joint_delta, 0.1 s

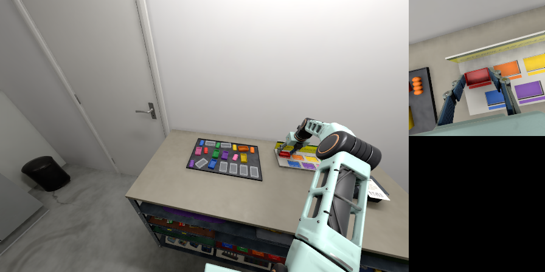R joints 30 64 19 51 -12 48 -18, 747 -251 48, 35 1 -94, 0 -100 -1, 67. Torso joints 365. Base. Camera 6 151 666, 79 15 -60, 18 -98 0

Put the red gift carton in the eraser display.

R500500500500500500500504 B500500500
